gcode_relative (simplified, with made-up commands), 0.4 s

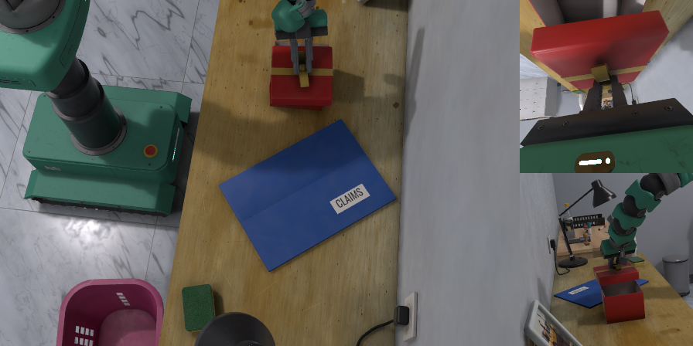R 689 -98 174, 13 -64 -76, 98 22 -1, 17. Camera 714 -804 1333, -7 36 -93, 99 12 -3

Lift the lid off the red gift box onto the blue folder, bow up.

G91 G1 X15.4 Y-92.6 Z-9.0 A0.3 B-0.2 C11.4 S13.0
